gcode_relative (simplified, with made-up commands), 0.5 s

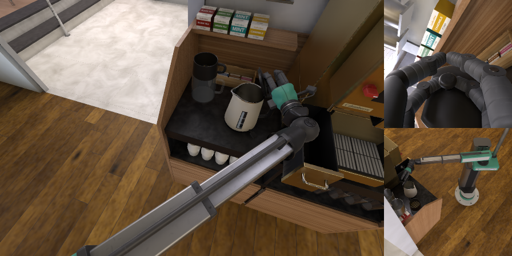R 389 -999 280, 94 -34 -4, -20 -45 -87, 0, tips 18 -8 146, 18 5 146, -18 14 147, -18 -14 146. Camera 55 -499 703, 50 -25 -83, -44 -90 1

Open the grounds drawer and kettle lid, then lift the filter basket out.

G91 G1 X-13.4 Y-23.1 Z-2.4 A18.0 B-5.8 C0.3 S0.4
